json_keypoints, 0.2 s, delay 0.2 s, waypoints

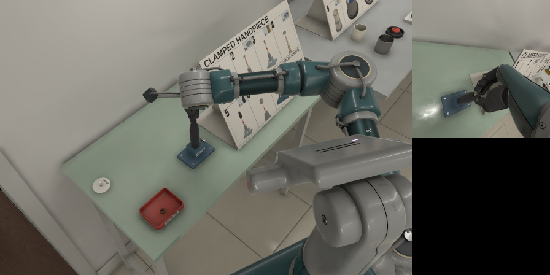R 580 -30 166, 0 0 -100, 92 -38 0, 5, tips 16 37 124, 24 57 125, 7 57 125, -10 43 58, -22 41 52. Base. Camera -31 193 864, 59 -25 -77, -42 -91 -3
{"arm": {"points": [580.9, -30.1, 285.6, 568.6, -25.4, 165.7, 592.1, -35.1, 165.6], "thumb": [15.6, 36.6, 124.1], "index": [23.8, 57.1, 125.4], "middle": [6.6, 56.9, 125.2], "ring": [-9.7, 42.6, 57.6], "little": [-21.9, 41.0, 52.2]}, "base": [0.0, 0.0, 0.000]}

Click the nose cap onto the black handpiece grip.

{"arm": {"points": [580.5, -29.9, 283.6, 571.2, -26.3, 163.6, 589.5, -34.1, 163.6], "thumb": [16.6, 40.6, 123.1], "index": [22.7, 53.8, 124.4], "middle": [6.5, 54.4, 124.2], "ring": [-9.7, 41.6, 58.6], "little": [-21.1, 40.3, 52.9]}, "base": [-0.3, 0.0, -0.001]}
